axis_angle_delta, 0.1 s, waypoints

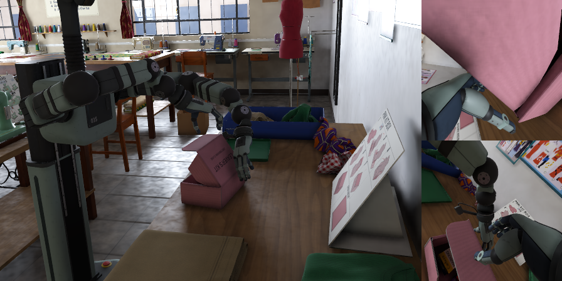R 539 14 215, 12 21 -97, 86 46 21, 53, tips 13 7 104, 17 72 106, 3 72 105, -11 72 102. L 659 42 64, 35 0 -94, 1 100 1, 81, tips 13 11 103, 18 -89 104, 3 -90 106, -11 -90 102. Base. Camera 1052 -1193 577, -37 88 -29, 93 37 -4

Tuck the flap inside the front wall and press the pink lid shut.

right position: -0.3 -0.3 -4.7; rotation: 0.48 -0.88 0.00 11.2; gripper: 5.3; thumb: 0.0 0.0 0.0; index: 0.0 0.0 0.0; middle: 0.0 0.0 0.0; ring: 0.0 -0.1 0.0
left position: -1.6 0.0 -0.6; rotation: 0.67 0.58 0.47 0.6; gripper: 8.0; thumb: 0.0 0.0 0.0; index: 0.0 0.0 0.0; middle: 0.0 0.0 0.0; ring: 0.0 0.1 0.0
base: 0.0 0.0 0.0
